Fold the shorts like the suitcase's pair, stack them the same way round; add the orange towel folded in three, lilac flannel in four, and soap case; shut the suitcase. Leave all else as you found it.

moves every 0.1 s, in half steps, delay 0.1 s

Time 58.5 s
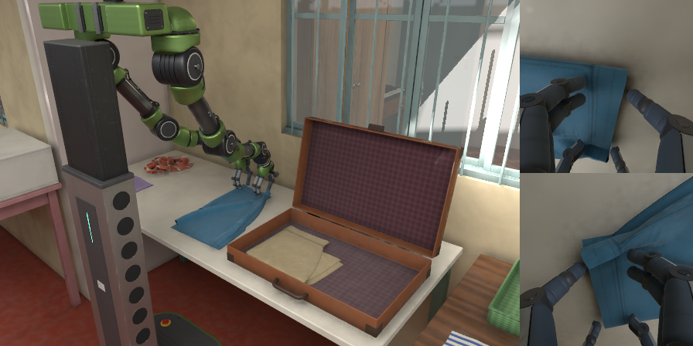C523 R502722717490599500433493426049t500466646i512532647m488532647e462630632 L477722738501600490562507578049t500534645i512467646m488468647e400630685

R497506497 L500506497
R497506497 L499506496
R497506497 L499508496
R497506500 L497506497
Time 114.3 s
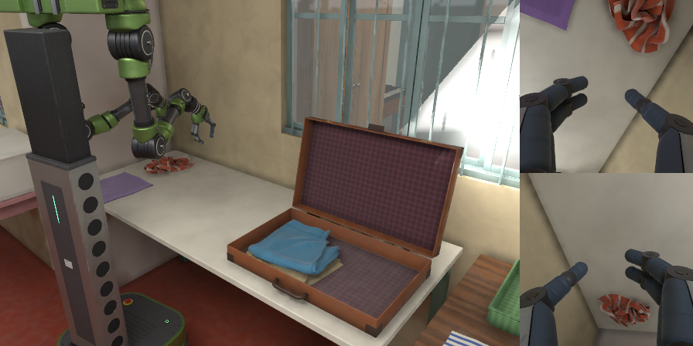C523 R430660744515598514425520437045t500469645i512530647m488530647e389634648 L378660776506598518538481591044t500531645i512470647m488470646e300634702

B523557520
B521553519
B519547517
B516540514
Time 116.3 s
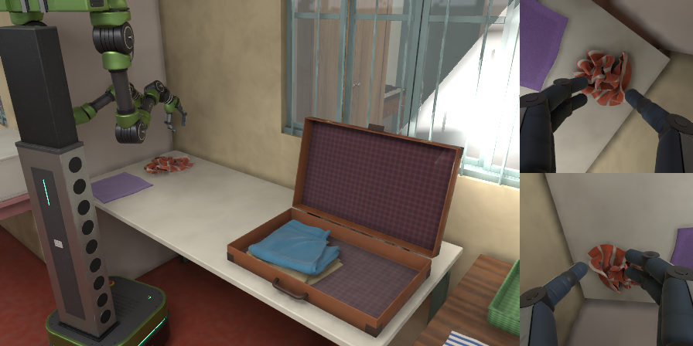C523 R395660785513598515432520430045t500469645i512530647m488530647e366634682 L341660812504598519529481594044t500531645i512470647m488470646e272634729

R497542499e500542500 L497542499e500542500
R499554498e500548500 L499554498e500548500
R499560498e499550498 L501560497e499550498
R499556498e500550500 L501554497e500550500
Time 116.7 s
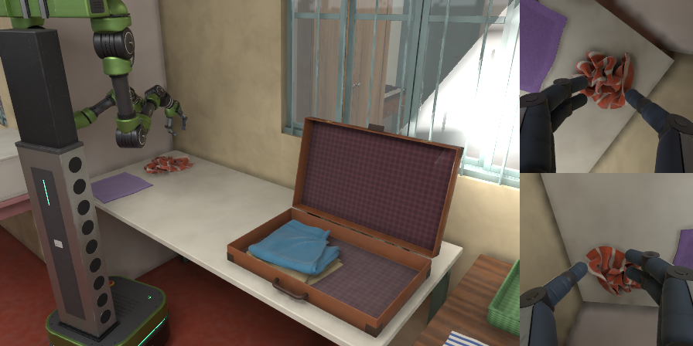C523 R395668786513598515432520430045t500469645i512530647m488530647e366642682 L341668812504598519529481594044t500531645i512470647m488470646e272642729

R499548498e500550500 L499548498e501550502
R499548498e501550502 L499548498e501550502
R499546498e501550502 L499548498e501550502
R499548498e501550502 L499548498e501550502
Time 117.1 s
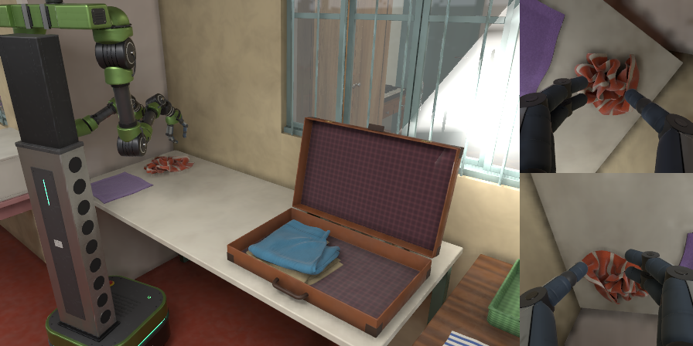C523 R395677786513598515432521430045t500469645i512530647m488530647e366651682 L341677812504598519529481594044t500531645i512470647m488470646e272651729

R499548498e501550502 L499548498e501550502
R499548498e500550500 L499548498e501550502
R499544498e501550502 L499542498e501550502
R499532498e500546504 L499530498e505546504
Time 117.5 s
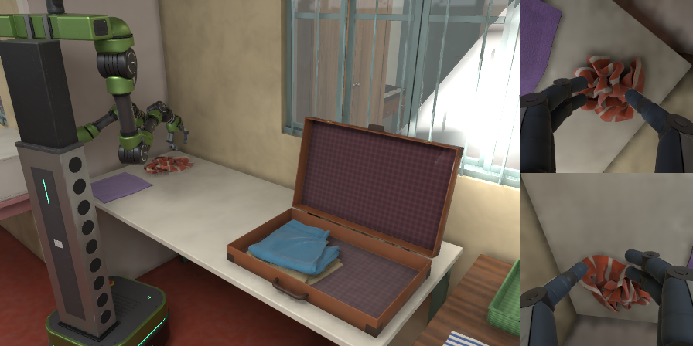C523 R395687786513598515432520430045t500469645i512530647m488530647e366660682 L341687812504598519529481594044t500531645i512470647m488470646e272660729

L499514498
hold
R499498498 L499500498
hold
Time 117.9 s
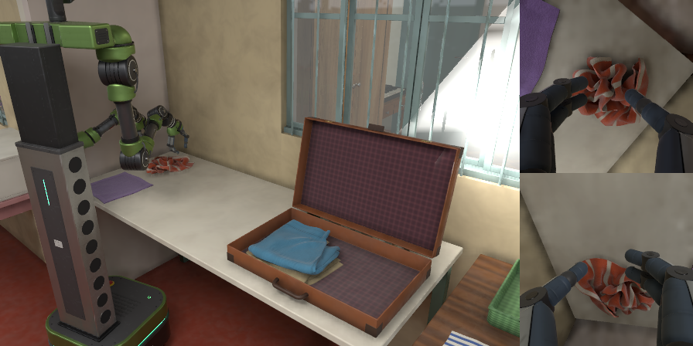C523 R395689786513598516432520430045t500469645i512530647m488530647e366664682 L341689812504598519529481594044t500531645i512470647m488470646e272664729

hold
hold
R502500511498498501500 L502502508498502501500
R503502524498494501500 L504504518t500501500i500499500
R505504544497490502500 L507506535497506502500
